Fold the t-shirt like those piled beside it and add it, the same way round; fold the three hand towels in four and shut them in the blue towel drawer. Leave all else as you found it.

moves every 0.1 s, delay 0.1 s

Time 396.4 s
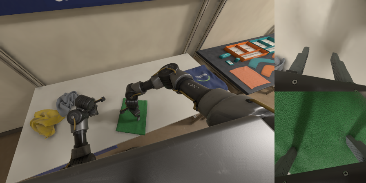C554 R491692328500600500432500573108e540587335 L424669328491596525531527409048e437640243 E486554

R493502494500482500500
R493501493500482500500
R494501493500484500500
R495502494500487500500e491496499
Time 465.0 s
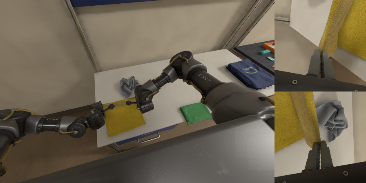C554 R498660348476569568478428566005e553575342 L437655326477569569523572435005e378595278 E486554

R509523474499500499500e509541484 L510525468498499500500e517500513
R509526475499500499500e514538483 L510528470497499500500e514513502
R509527476499501499500e509526488 L510531471497500500500e512520497
R509528476e497514493 L509532472e514519499
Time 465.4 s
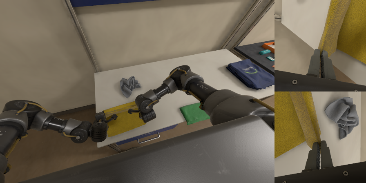C554 R501669338477571567477429567005e556591336 L441666314477571567523571433005e384592286 E486554

R508527477499500500500e486506495 L508533474498500500500e515519497
R507527479e482506496 L507531477e515520497
R505523483e482505495 L506528480e514518496
R505520487499500499500e485506495 L505522484e513514497
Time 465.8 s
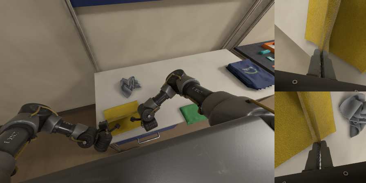C554 R504680329477571566477430568005e553595333 L444678305477572566523570432005e391599286 E486554

R504514490e489504496 L504516488e508510497
R503509494 L503510493e504507497
L501505497e501504497
Le499501498
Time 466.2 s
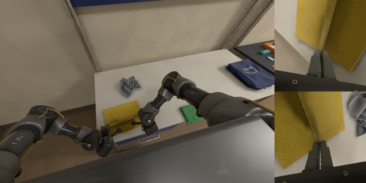C554 R506685326477572566477431568005e548597332 L446684301477572566523570432005e395603285 E486554

R500500500
hold
hold
hold
R501503497 L501502496
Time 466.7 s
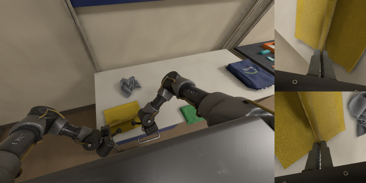C554 R506685326477572566477431568005e547597332 L446684301477572566523570432005e395604285 E486554

R503506493 L502506493e505504500
R504509489501500500500 L503510490501500500500e509508499
R505510487 L504511489e510510498
R504510488501500501500 L504510489e509510497
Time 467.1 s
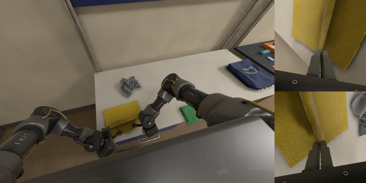C554 R507687323477572566477430568005e547599330 L447687298477571566523570433005e398605285 E486554

R504508490 L503508491e507509496
R502504494501500500500 L501505495500500500500e504505497
Le502503498
hold
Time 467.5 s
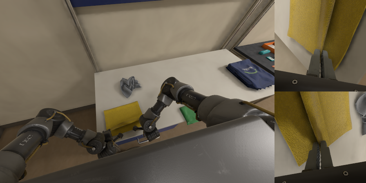C554 R508690320477571567477429567005e547603328 L448690296477571567523570433005e401608284 E486554

hold
R500500500
hold
L500500499
R500500499 L499500498
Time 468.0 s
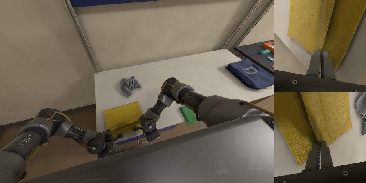C554 R508690320477571567477429567005e547603327 L447690296477571567523570433005e400608284 E486554

hold
hold
hold
R500499501500500500510 L499499500500500500510
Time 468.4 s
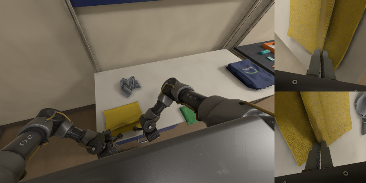C554 R508690319477571567477429567005e547604327 L447690295477571567523570433005e400608284 E486554

R500498501500500500518 L499499501500500500518
R500497501 L499497501
R500497501500500500514 L500496501500500500520
R499496500 L501495500
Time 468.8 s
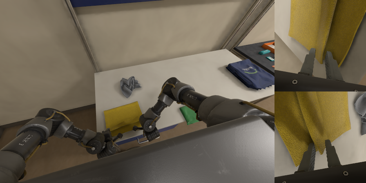C554 R508689320477570567477429567028e548603327 L447689296477571567523570433029e400607284 E486554

R500496498 L501495499
R501493496499500500500 L501492497
R502489493 L502489494499500500500e492504492
R503485491499500500500 L503486492
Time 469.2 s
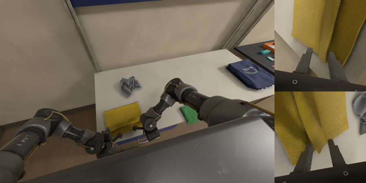C554 R508687319477571566477430567034e552605327 L447686295477571567523570433034e399607283 E486554

R503483492499500500500 L503484492499500500500
R502480495 L502481495
R500480498500500500500 L501481498
R500478501 L500478501
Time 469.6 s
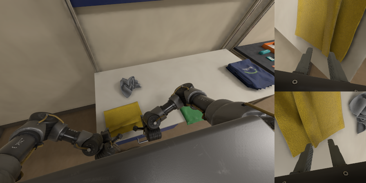C554 R508680317477572566477431568034e566610324 L448680292478572566523569432034e394608280 E486554

R499478502 L499478501
R500484501 L499485501
R500493500
hold
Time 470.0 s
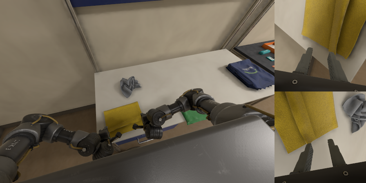C554 R508673317478572566477431568034e577614319 L448673293478572566523569432034e390607278 E486554

hold
hold
hold
hold
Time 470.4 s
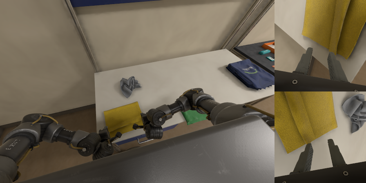C554 R509673317477572566477431568034e577613318 L448673293478572566523569432034e391607278 E486554

L501500499
L501500500
L501500500
hold
hold
